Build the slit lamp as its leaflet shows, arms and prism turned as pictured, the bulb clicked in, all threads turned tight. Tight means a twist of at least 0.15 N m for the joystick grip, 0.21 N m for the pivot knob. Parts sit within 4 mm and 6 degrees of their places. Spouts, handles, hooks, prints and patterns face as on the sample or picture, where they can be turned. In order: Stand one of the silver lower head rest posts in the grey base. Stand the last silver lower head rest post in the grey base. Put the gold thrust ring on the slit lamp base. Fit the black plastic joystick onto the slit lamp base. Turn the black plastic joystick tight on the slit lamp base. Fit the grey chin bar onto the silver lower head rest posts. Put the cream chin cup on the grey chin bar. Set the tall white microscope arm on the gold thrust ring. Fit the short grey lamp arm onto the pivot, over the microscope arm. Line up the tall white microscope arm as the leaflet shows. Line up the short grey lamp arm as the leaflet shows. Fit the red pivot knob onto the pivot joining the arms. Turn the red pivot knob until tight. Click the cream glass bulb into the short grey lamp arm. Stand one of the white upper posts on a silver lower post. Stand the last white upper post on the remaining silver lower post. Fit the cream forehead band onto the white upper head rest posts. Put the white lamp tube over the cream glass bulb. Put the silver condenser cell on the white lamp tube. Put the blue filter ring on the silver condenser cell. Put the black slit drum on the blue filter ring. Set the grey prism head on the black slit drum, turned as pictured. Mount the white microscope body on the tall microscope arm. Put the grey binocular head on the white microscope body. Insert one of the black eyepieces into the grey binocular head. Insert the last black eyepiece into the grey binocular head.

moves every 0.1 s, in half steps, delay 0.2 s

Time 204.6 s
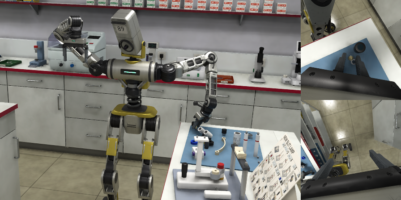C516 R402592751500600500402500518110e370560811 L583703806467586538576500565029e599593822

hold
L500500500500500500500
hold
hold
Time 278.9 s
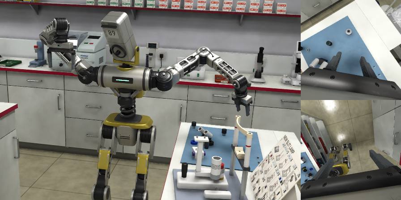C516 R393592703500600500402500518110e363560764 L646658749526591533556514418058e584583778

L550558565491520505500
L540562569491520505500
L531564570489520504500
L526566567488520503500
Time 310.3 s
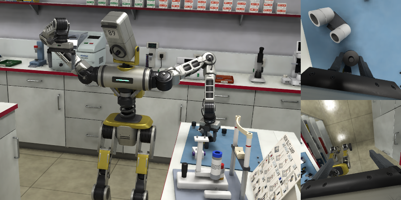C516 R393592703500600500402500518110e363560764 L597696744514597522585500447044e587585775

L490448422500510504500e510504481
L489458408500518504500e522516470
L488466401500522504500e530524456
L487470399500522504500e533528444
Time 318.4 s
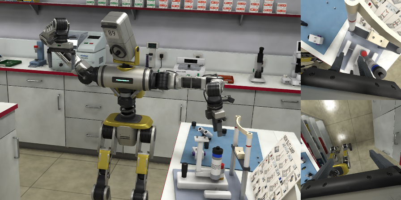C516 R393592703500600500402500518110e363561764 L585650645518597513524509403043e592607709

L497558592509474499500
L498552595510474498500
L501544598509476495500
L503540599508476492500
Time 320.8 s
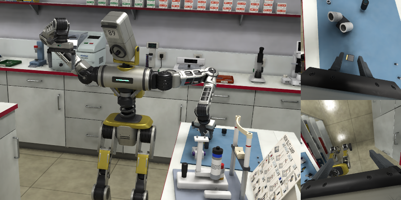C516 R393592703500600500402500518110e363560764 L591690735525586544586501449043e594609773

L503526499498498499500
L502532501
L500532500e506512492
L500530500e504522491
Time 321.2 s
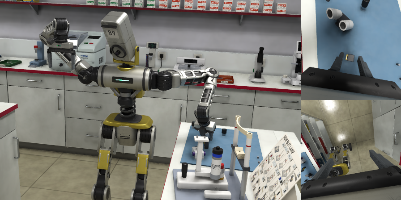C516 R393592703500600500402500518110e363560764 L591695735525587543587500450043e594609770

Re501500498 L500528500e501524498
L500518500e499518502
Le499508502
hold
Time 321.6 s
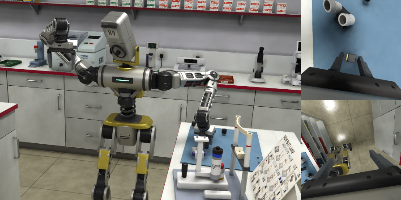C516 R393592703500600500402500518110e363561764 L591700735525587543587500450043e595614769

L498498499500500500460
L498500499500500500460
L500500500500500500474
hold
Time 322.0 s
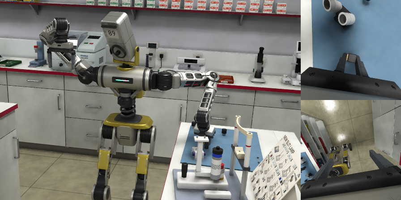C516 R393592703500600500402500518110e363561764 L591700735525587543587500450025e595614769

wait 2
L500484500
L500468496500502500500
L498458480498508504500
L497456457497518507500
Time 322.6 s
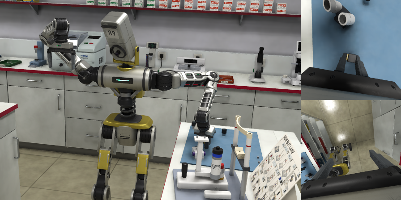C516 R393592703500600500402500518110e363561764 L591698735525587543587500450025e594613771

L495454430494528508500
L493454410494534508500e517510455
L493456399494534508500e519516441
L493458395492536508500e518512434
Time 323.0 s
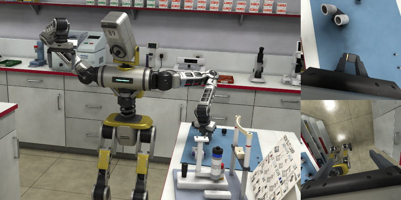C516 R393592703500600500402500518110e363561764 L590688724527589536578502437025e596613766

L493458395493536506500e515506428
L491454398494536504500e513502429
L493448399494538504500e508502431
L492444401495538502500
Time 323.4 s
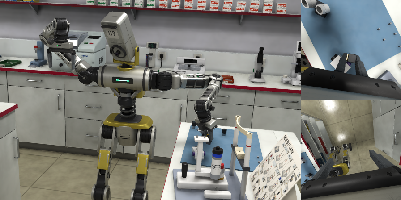C516 R393592703500600500402500518110e363561764 L588679701530592525558503419025e599615751

L492444401493538501500
L492446401494538499500
L492448401494536499500
L493448399494536498500
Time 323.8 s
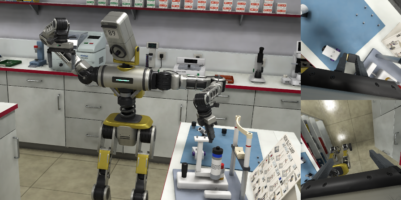C516 R393592703500600500402500518110e363560764 L586667680533594512533500406025e600614736

L493450399495538496500
L492452397495538496500
L492454397496538494500
L492454397497536492500
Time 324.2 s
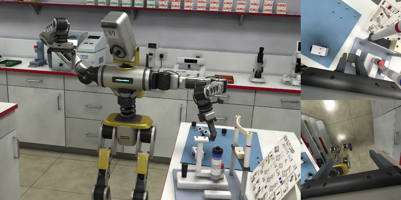C516 R393592703500600500402500518110e363560764 L585656659536593499506497400025e597611721

L492454397497536492500e469476435
L491454394495538491500e467474436
L493456395496538489500
L492462397497536488500
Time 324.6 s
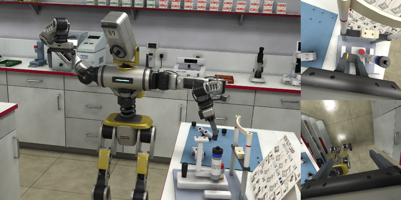C516 R393592703500600500402500518110e363561764 L583646636539591487479495402025e590607706

L494470406497530488500
L494482421498524490500
L496500444497520492500
L497516462499514493500
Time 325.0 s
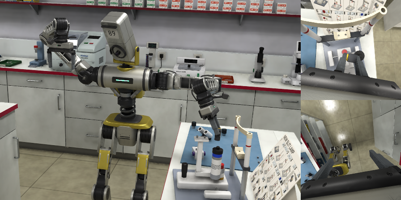C516 R393592703500600500402500518110e363561764 L581639615542588476456496410025e582604694

L502518481500508496500
L501510494
L501506503
hold
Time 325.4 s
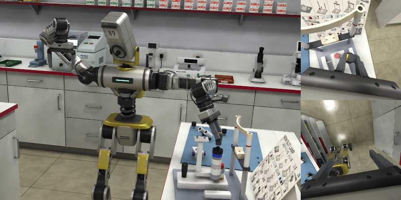C516 R393592703500600500402500518110e363561764 L581641608543586472448498415025e579605692

L500502500
hold
hold
hold
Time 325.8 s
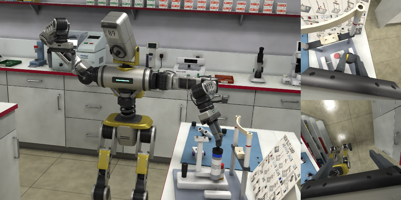C516 R393592703500600500402500518110e363561764 L581642608542586472448498415025e580605692

L500502500499498502500
L497504501
hold
hold
L502502501
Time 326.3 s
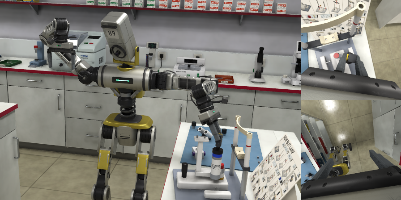C516 R393592703500600500402500518110e363561764 L580642608542586472448497414025e580605692

L500506500
L500508500
L500508500
L500508500
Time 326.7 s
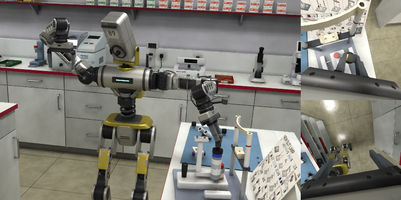C516 R393592703500600500402500518110e363561764 L580644608542586472448497414025e580605692

L500510500
L500512500
L500512500
L500510500
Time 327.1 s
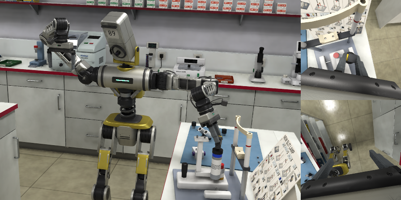C516 R393592703500600500402500518110e363561764 L580645608542586471448497414025e580606692

L500508500
hold
hold
L501508498
L501512498502500501500
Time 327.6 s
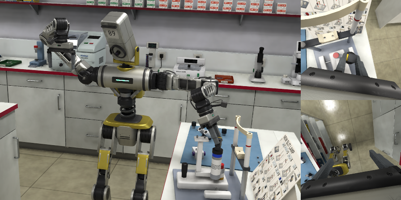C516 R393592703500600500402500518110e363561764 L580646608542586471448497414025e580606692

L501516498
L503520497
L503522497
hold
L503518499
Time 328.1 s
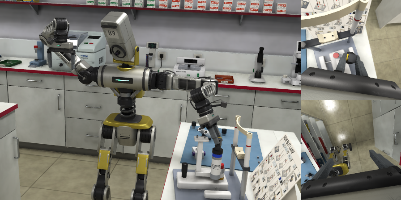C516 R393592703500600500402500518110e363561764 L580646608542586472448497414025e580607692

L501512498
L500508500
L500506500502500501510
L500504500
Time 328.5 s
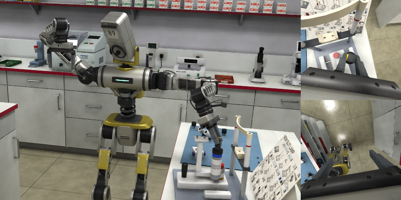C516 R393592703500600500402500518110e363561764 L580646608543586472448497414025e580606692

hold
hold
hold
hold
